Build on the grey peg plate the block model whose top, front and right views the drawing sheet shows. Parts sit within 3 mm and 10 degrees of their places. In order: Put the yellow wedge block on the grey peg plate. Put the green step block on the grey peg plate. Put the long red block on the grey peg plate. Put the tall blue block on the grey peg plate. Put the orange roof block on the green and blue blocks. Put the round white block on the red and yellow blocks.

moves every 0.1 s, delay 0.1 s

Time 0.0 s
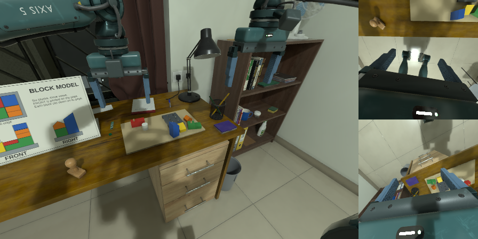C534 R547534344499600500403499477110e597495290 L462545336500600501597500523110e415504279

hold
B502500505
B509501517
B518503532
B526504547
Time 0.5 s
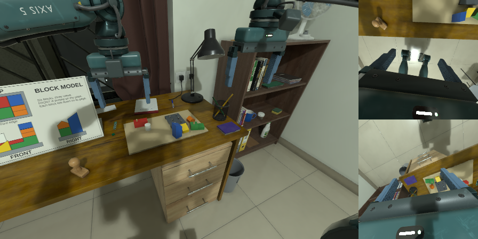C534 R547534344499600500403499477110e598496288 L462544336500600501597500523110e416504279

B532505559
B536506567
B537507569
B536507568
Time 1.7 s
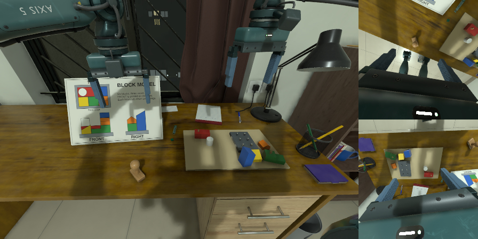C534 R547534344500600500403500477110e597495290 L462545336500600501597500523110e415504279

hold
hold
R502506500500504500500
R505513500500508500460
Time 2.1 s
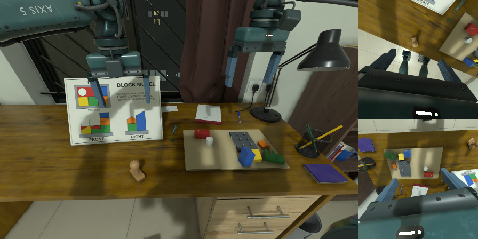C534 R547534344499600500403499477110e597495290 L462545336500600501597500523110e415504279

R509522501500514500460e512513502
R511529501500520500460e515518502
R514535501500525500460e516517499
R515536501500527500460e516518499
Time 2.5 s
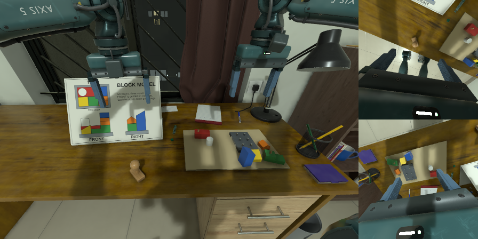C534 R551544344500600500400500501086e601500290 L462545336500600501597500523110e415504279

R515536501500528500461e517524501
R515535502500527500500e516527502
R516536502500528500500e515526500
R516536501500528500500e514525499
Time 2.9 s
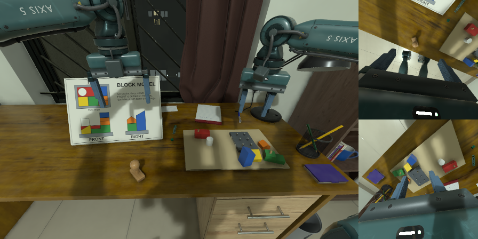C534 R558562345500600500411500546045e610512290 L462545336500600501597500523110e415504279

R516535501500528500500e513522497
R515535501500528500500e512522497
R515536501500527500500e511522497
R516536501500527500500
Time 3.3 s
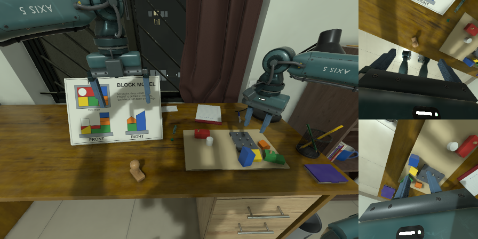C534 R564576345500600500434500575042e614520289 L462545336500600501597500523110e415504279

R516535501500528499500e508518496
R515535501500528499500e507519497
R514534502501525500500e506515496
R513533501501523500500
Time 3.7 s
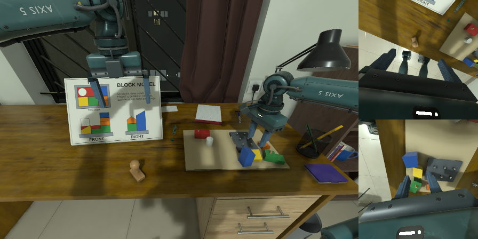C534 R571591346500600499469501595042e618528288 L462545336500600501597500523110e415504279

R510525500500517500500
R506516500500511500500e503509498
R503508501e502508499
hold
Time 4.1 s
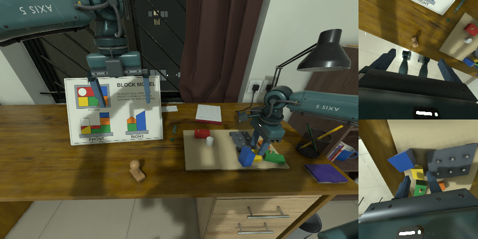C534 R575601346500600500492500600042e619532287 L462545336500600501597500523110e415504279

R500500500500500500500
hold
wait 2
R501505499
R502510498
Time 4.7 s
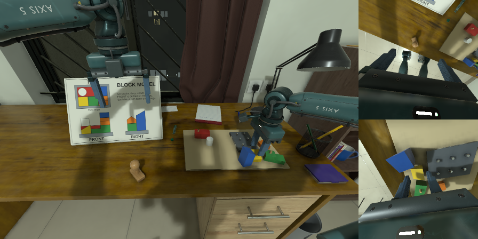C534 R575601346500600500492500600042e619533287 L462545336500600501597500523110e415504279

R503517498501501500500
R502521499
R502520499
R501514500
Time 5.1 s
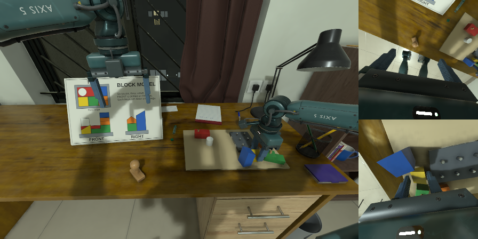C534 R576609345500600500493500600042e620535287 L462545336500600501597500523110e415504279

R500507500
hold
hold
R500500500500500500483
hold
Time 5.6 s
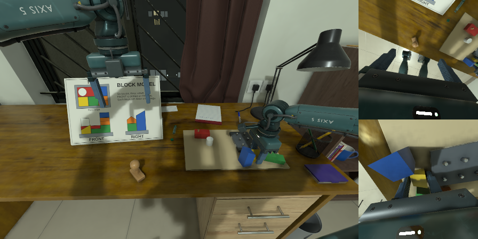C534 R576611345500600501493499600042e620536287 L462545336500600501597500523110e415504279

hold
hold
hold
hold
R500492500
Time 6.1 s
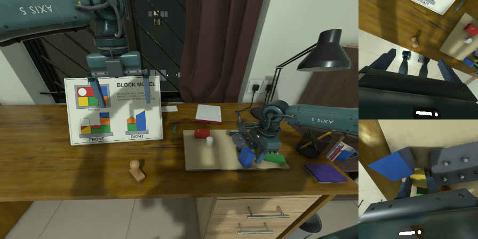C534 R576611345500600501493499600035e620536287 L462545336500600501597500523110e415504279

R500484500
R500474501500504500500
R499467503500509500500
R498464505500515500500
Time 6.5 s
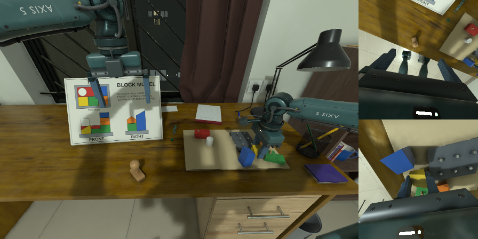C534 R576603345500600501497499600035e620535286 L462545336500600501597500523110e415504279

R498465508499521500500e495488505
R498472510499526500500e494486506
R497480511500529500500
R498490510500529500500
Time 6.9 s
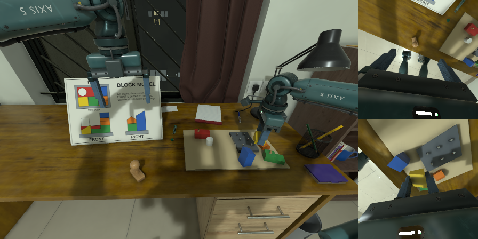C534 R575590349500600500530500595035e619531287 L462545336500600501597500523110e415504279

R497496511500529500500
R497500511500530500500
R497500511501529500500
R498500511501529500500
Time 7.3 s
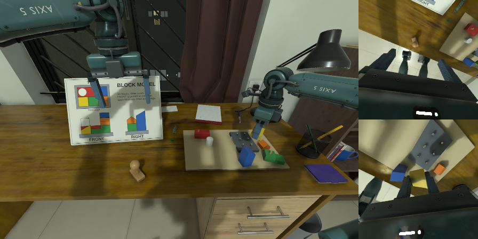C534 R574588354500600500568500573035e616529291 L462545336500600501597500523110e415504279

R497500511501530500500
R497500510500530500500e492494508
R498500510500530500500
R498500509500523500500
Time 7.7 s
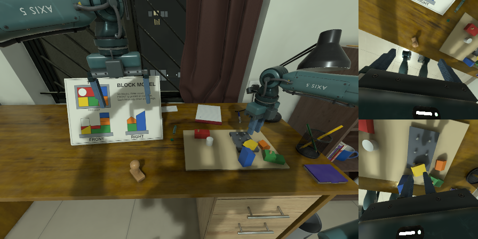C534 R572588358500600500593500537025e613528294 L462545336500600501597500523110e415504279

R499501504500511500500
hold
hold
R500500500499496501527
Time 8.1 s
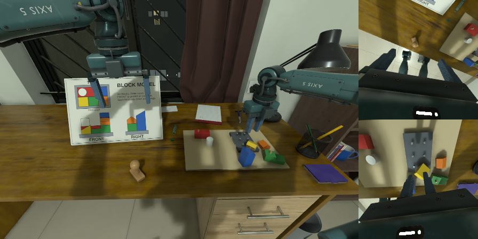C534 R572588360500600500598500522025e611527296 L462545336500600501597500523110e415504279

R500500499498492502500
R500500498497486503500
R500500498497480504500
R500501498496475506500
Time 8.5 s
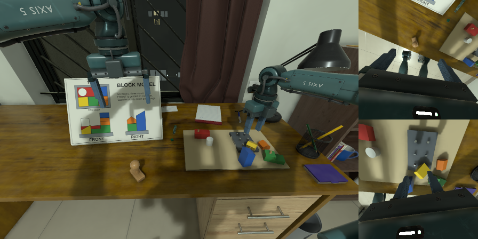C534 R572588359497600497593504537051e611527296 L462545336500600501597500523110e415504279

R501502497496472507500
R501503497496472508500
R501504497497472509500
R500505497498472510500
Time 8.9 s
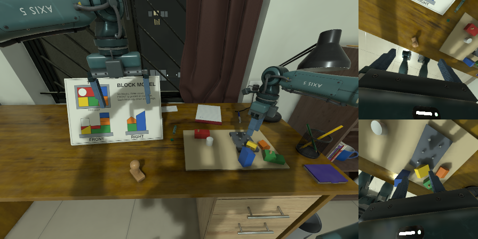C534 R572589358489599488570516570052e611530297 L462545336500600501597500523110e415504279

R500504497498472510500
R500504497499472510500e497503504
R500504497499472511500e497503503
R500504497500473512500e497505505
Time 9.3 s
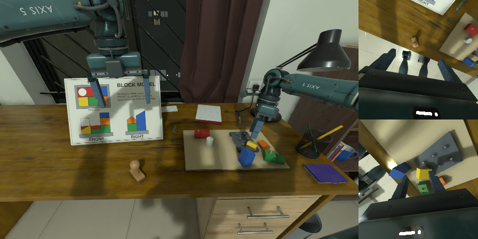C534 R573591357481596480532526591052e610532298 L462545336500600501597500523110e415504279

R500505497500473513500e497506504
R501505497501473513500
R501504497502474514500
R500504498503474514500
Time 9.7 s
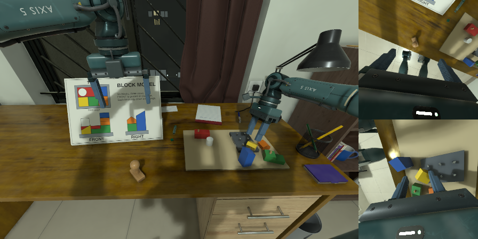C534 R573593356473592471489527596052e609534300 L462545336500600501597500523110e415504279

R500504497503474515500
R500504497503475515500
R501504497503476515500
R501504498503478515500
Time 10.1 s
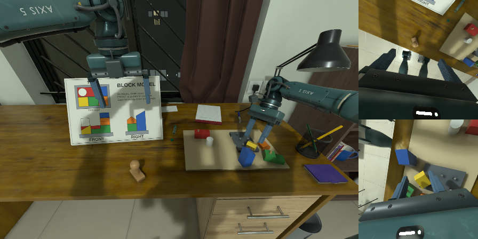C534 R573595354466586463449516585052e607538301 L462545336500600501597500523110e415504279

R500504498503480515500
R500504498501485513500
R499503498500491510500
R500503499499496506500
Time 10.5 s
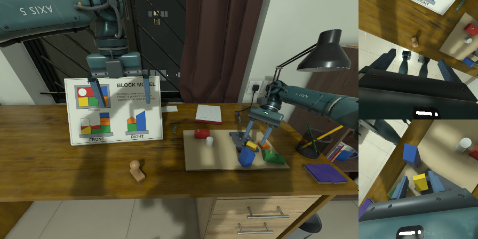C534 R573596353458579455427500568052e604542304 L462545336500600501597500523110e415504279

R500502499498499502500
hold
R500500500500500500500
hold
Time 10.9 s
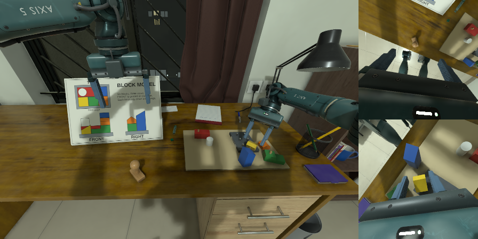C534 R573597353457577453426500567052e603543305 L462545336500600501597500523110e415504279

R500500500
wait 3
R501502501499500500500
R502505502499500501500
R503510503499500502500
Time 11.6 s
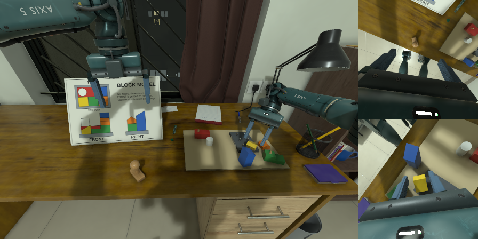C534 R573597353457577453426500567052e603543305 L462545336500600501597500523110e415504279

R503513504498500502500
R503515505498500502500
R504515505498500501500
R503511503498500501500
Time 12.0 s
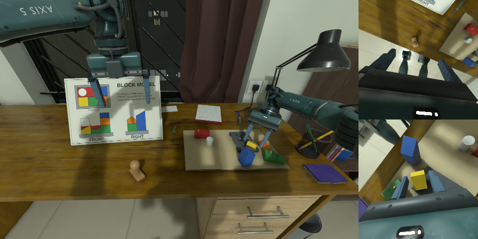C534 R575603355455574451426499567052e597548309 L462545336500600501597500523110e415504279

R502507502
hold
hold
R500500500
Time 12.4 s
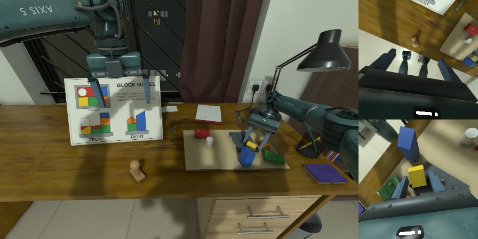C534 R576606356454573450426500567052e595549310 L462545336500600501597500523110e415504279

R500500500500500500473
hold
hold
hold
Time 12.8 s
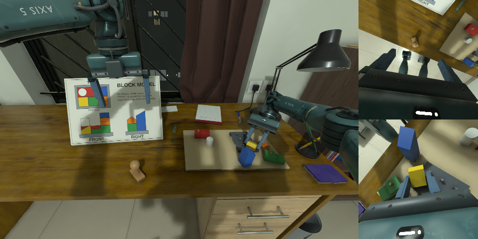C534 R576606356454573450426500567035e595549310 L462545336500600501597500523110e415504279

hold
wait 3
R500497501
R500494501
R500490500
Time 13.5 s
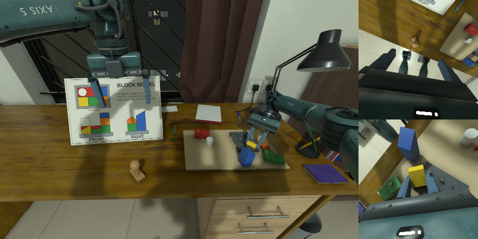C534 R575605356454573450426500567034e595549310 L462545336500600501597500523110e415504279

R501488500501500498500
R501487501501503495500
R499488503499506492500
R499491505496512487500
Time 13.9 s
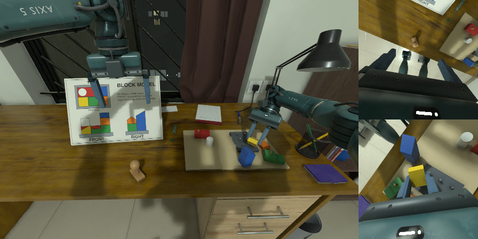C534 R576600357457576452428503569034e597546309 L462545336500600501597500523110e415504279

R497493507495517484500e498487501 Le500500500
R497497508494521482500
R496499508493523481500
R497501509493524481500
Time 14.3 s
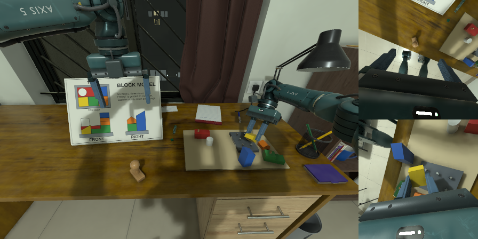C534 R574598360465583456457527586034e597541310 L462545336500600501597500523110e415504279

R496501509494525481500
R496501509495526481500
R497501509495526482500
R497501509495527482500
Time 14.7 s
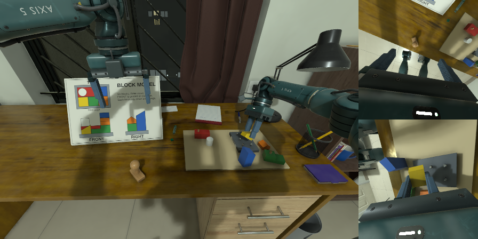C534 R573598363472588461495540592034e595539311 L462545336500600501597500523110e415504279

R496501509496528482500
R496500509498527483500
R497500509498527483500
R497501509498528483500
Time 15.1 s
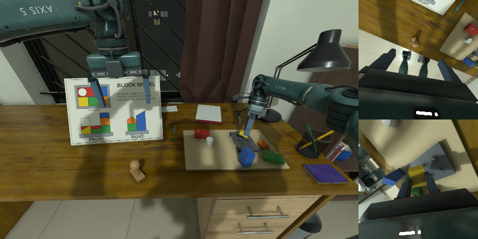C534 R571598367480592466542539582034e592537312 L462545336500600501597500523110e415504279

R496501510499528484500e490492504
R496501509500528485500
R496501509500529485500
R497502509501529485500
